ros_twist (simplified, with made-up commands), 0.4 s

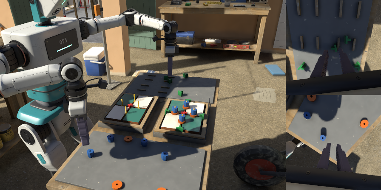R 478 -321 126, 0 0 -100, 60 -80 0, 18. L 513 405 78, 0 0 -100, -33 95 0, 32. Camera 969 -827 659, -40 78 -48, 90 44 -4

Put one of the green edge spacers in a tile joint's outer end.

right_twist: {linear: {x: 0.000, y: 0.000, z: 0.000}, angular: {x: 0.00, y: 0.00, z: 0.00}}
right_gripper: {position: 0.018}
left_twist: {linear: {x: 0.001, y: 0.002, z: -0.015}, angular: {x: -0.01, y: 0.01, z: 0.00}}
left_gripper: {position: 0.032}
